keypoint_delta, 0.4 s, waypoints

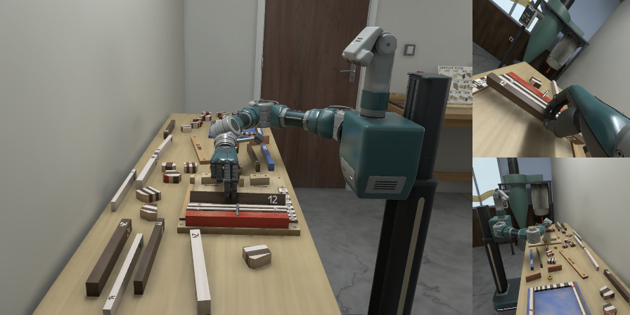R -3 429 985, 2 90 -44, 2 -44 -90, 7, tips 15 35 125, 23 58 125, 6 57 125, -10 43 56, -22 42 50. Base. Camera 1316, 1 32 95, 100 -3 0

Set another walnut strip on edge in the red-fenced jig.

R495517487504498495506505508t500514495i499493497m500492496r500500500l500500500 B500500500
